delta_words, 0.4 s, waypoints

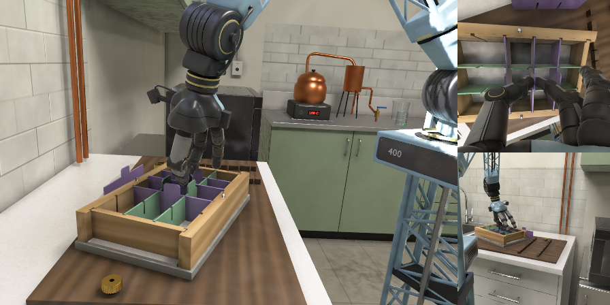R -74 222 640, -15 97 18, 35 -11 93, 0, tips 0 -10 175, 30 96 176, 0 10 177, -30 94 176. Camera 331, 2 26 96, 100 -6 0

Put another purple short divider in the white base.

R down 6 tipaway 0 open 1t500499500i500500500m500500501r500500500
